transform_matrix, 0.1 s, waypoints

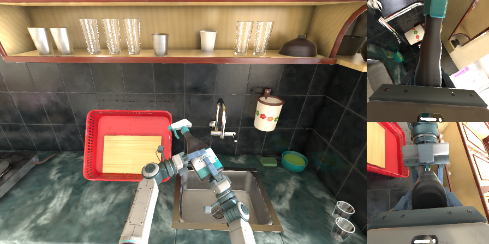R 723 -64 450, 68 52 51, -56 -8 82, 78. L 751 -51 473, 39 -90 17, -54 -8 84, 55. Head 2 29. Camera 148 3 960, 87 3 -49, 3 -100 0
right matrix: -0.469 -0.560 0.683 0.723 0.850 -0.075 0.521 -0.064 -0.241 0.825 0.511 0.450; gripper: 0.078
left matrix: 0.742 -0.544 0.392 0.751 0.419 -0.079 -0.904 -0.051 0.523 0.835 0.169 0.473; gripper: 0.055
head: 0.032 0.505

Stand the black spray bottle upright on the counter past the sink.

right matrix: -0.469 -0.558 0.685 0.721 0.850 -0.075 0.522 -0.064 -0.240 0.827 0.509 0.451; gripper: 0.064
left matrix: 0.738 -0.551 0.390 0.750 0.416 -0.084 -0.905 -0.052 0.531 0.831 0.168 0.475; gripper: 0.049
head: 0.032 0.509
